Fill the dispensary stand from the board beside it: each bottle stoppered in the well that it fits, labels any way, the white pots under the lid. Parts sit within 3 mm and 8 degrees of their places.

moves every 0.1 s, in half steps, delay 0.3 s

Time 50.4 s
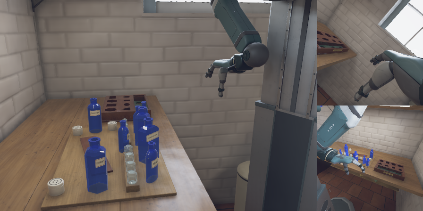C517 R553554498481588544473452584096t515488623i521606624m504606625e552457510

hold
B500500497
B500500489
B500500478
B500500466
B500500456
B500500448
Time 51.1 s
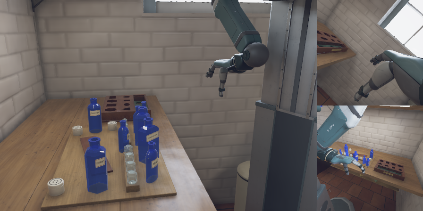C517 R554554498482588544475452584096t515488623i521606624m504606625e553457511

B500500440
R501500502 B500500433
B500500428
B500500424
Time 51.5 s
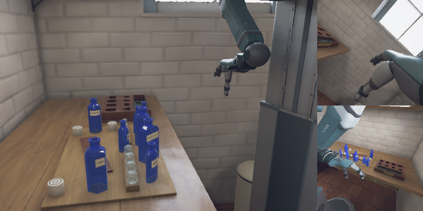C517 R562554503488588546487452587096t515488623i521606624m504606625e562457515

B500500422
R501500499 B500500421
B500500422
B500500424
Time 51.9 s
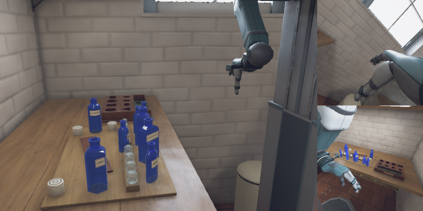C517 R577554509499588548506452588096t515488623i521606624m504606625e579457520

B500500428
B500500434
B500500441
B500500449
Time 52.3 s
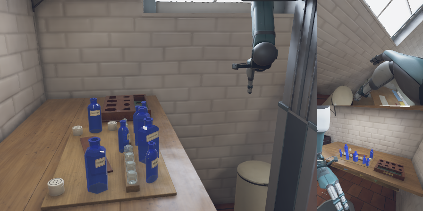C517 R591554511509588547524452585096t515488623i521606624m504606625e598457521

R500500500 B500500458
B500500468
B500500479
B500500490
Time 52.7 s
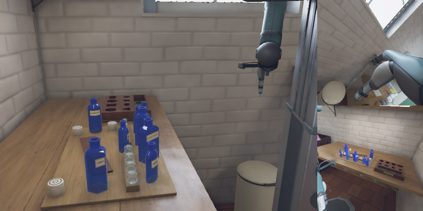C517 R605554510518588544540452578096t515488623i521606624m504606625e613457519

R498500499
hold
hold
hold
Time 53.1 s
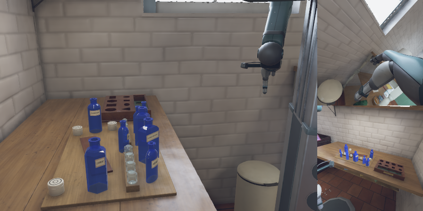C517 R609554509520588543545452576096t515488623i521606624m504606625e618457517

E504501
E523503
E554508
E588513
E613517
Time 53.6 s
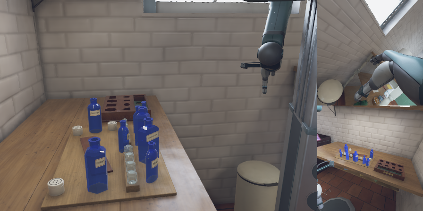C517 R609554509520588543544452576096t515488623i521606624m504606625e618458518

E622518
E613517
E587513
hold
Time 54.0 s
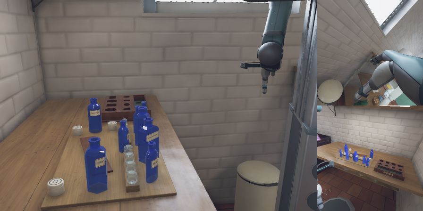C517 R609554509520588543544452576096t515488623i521606624m504606625e618458518

hold
hold
hold
hold
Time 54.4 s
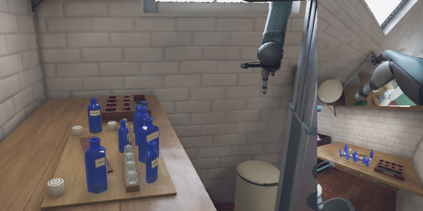C517 R609554509520588543544452576096t515488623i521606624m504606625e618458518

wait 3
Ri499500500m500490500
Ri497500500m500466493
Ri495500500m501445471
Ri495500500m502451457
Rm502472461
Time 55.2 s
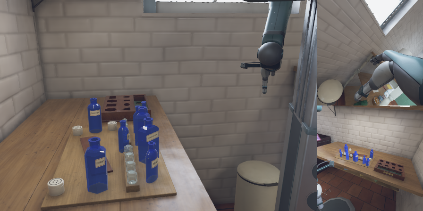C517 R609554509520588543544452576096t515488623i521606624m504604625e618458518

hold
hold
Rm500500495
Rm500500496
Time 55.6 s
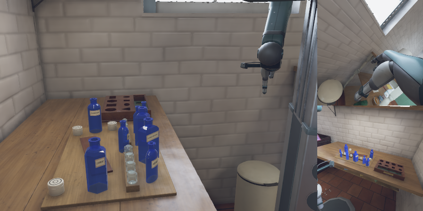C517 R609554509520588543544452576072t515488623i516605624m506545585e618458518

hold
hold
hold
hold
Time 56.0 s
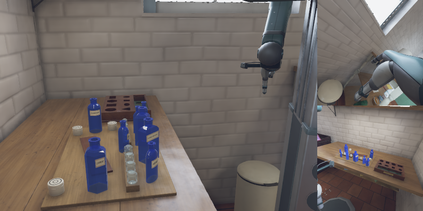C517 R609554509520588543544452576072t515488623i515605624m506543575e618458518

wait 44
R493500504498496501500t500507502i500488502
R486498511497492502500t500512502i500483502
R473498521492486502500t500511501i500485501
R460498530489480505500t500511500i500489500
R444496539484474505500t500509500i500489500
R433494544483468503500t500510500i500489500
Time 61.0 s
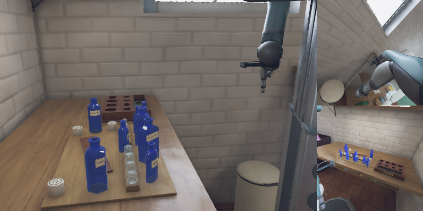C517 R607554510518589542542454579056t515496625i515592626m506543575e616456519

R424492544483466503500t500510500i500489500
R417492544483466503500t500509500i500495500
R410492541483466503500t500509500i500495500
R405490540482464502500t500509500
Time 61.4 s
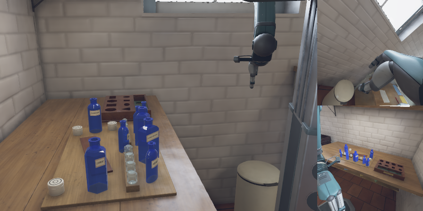C517 R596553517508593536528463589041t515506625i515580626m506543575e603446526

R401488533484464501500t500507499i501488498m500500499
R396486529486464499500t500502500i500499500m500501500
R392486522487464498500t500502500
R388484517489464497500
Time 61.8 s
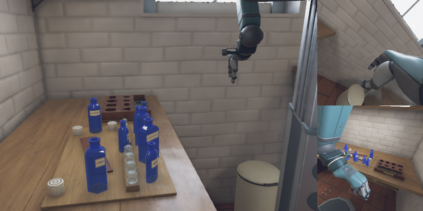C517 R574551527499597523500477597024t515519625i515573626m506543574e581431530

R386484509490466499500t500501500
R384484503492466498500
R385482496492468498500
R386482490493468497500
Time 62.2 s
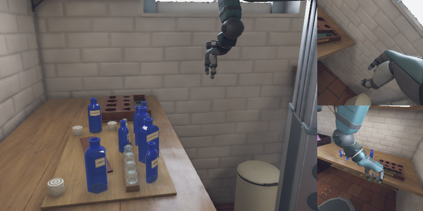C517 R551548531496599513474486596022t515521625i515572626m506544574e560418526

R386484483493468497500
R387486476493470497500
R389488468496470498500
R388490463497470499500
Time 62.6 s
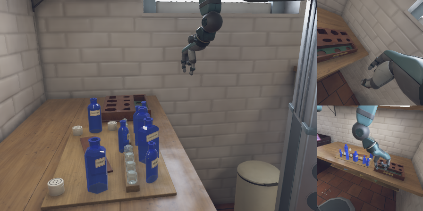C517 R527545530496600506451493587022t515521625i515572626m506544574e542408516

R391492457496472498500
R395494452496472498500
R398496445497474499500
R401500441497474499500
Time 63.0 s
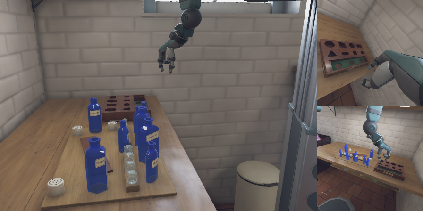C517 R504543523498600503433497574022t515521625i515572626m506544574e528403505

R402504436499474498500
R406508431500474500500
R410512426500476500500
R415514423498476501500
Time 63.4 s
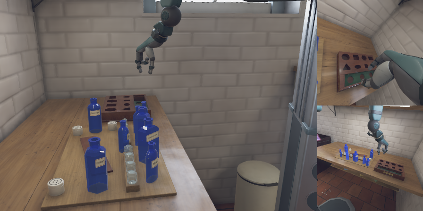C517 R482542512499600501420499559022t515521625i515572626m506544574e517402493

R417516419500476500500
R423520416500476500500
R429522415498478501500
R434524416498480501500
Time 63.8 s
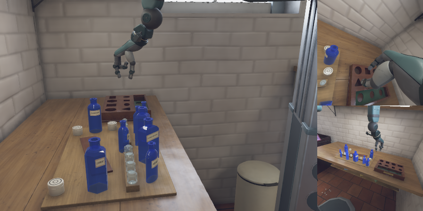C517 R464545497500600500410500543022t515521625i515572626m506544574e508405481

R444522424500482500500
R453518435500484500500
R467512454498490501500
R482508471498494501500
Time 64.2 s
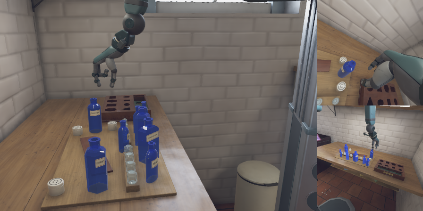C517 R449550479500600500404500528022t515521625i515572626m506544574e501412469

R492502486
R497500495
hold
hold
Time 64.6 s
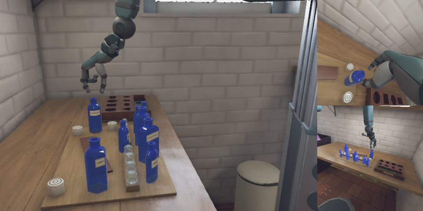C517 R443553471500600500402500521022t515521625i515572626m506544574e498416463

R497520499
R494540499
R494546499500498500500
R496540498
R499524498
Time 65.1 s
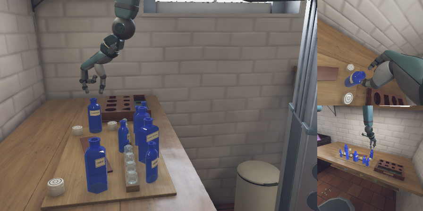C517 R442553470500600500402500521022t515521625i515572626m506544574e498418462

hold
hold
hold
hold
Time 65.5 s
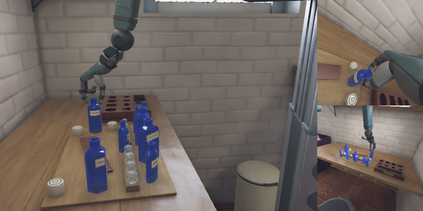C517 R441562470500600500402500521022t515521625i515572626m506544574e496426462

Rt500506500i500494500
hold
Rt500506500i500494500
Rt500505500i500494500
Rt500505500i500494500
Rt499505500i500494500
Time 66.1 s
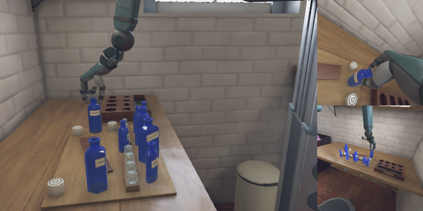C517 R441562470500600500402500521018t515524625i516569626m506544574e496426462

Rt500503499i500496499
Rt500507497i501493497m500499498
Rt501511496i502489496m500500497
hold
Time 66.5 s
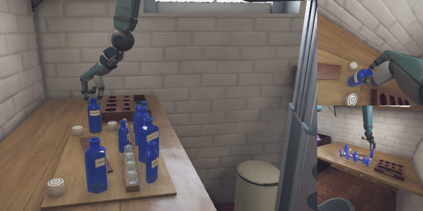C517 R441562470500600500402500521010t515529625i515563626m506544574e496426462

Rm500500497
Rm500500497
Rm500500497
Rm500500497
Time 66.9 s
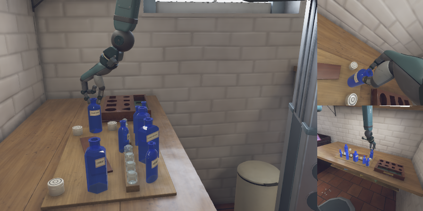C517 R441562470500600500402500521009t515529624i516562625m506544572e496426462

hold
Rm500500497
hold
R501498502m500500497
hold
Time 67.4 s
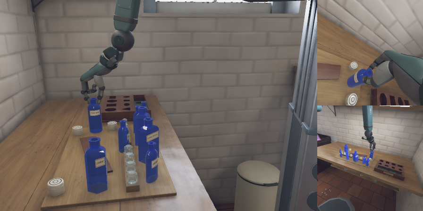C517 R441562470500600500402500521009t516530624i516562625m506544568e496426462

Rm500500497
hold
hold
R501490502
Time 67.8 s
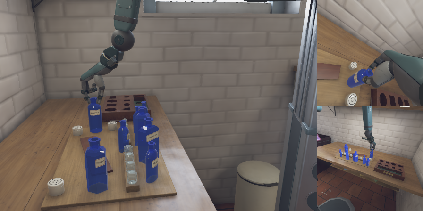C517 R441562470500600500402500521009t516530624i516562625m506544564e496426462

R501478506500502500500
R504464514
R505452527500506500500
R508450547500510500500
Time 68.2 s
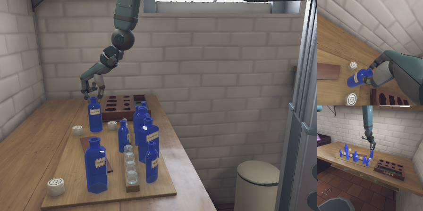C517 R441561470500600500402500521009t516530624i516562625m507544563e496425462

R511456564500512500500
R515468582500516500500
R517480593500518500500
R518490594500518500500
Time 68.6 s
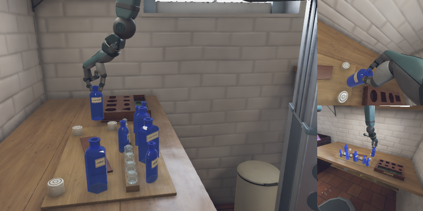C517 R443551478500600500403500526009t516530624i516562625m507544563e499416465

R516498591500518500500
R515506578500516500500
R513510563500512500500
R509512541
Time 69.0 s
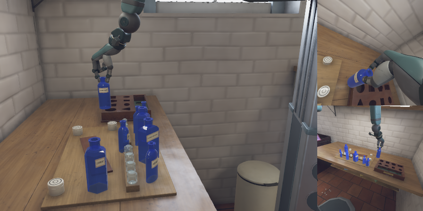C517 R446548497500600500408500539009t516530624i516562625m507544563e503413475

R505508523500504500500
R503504512
hold
hold
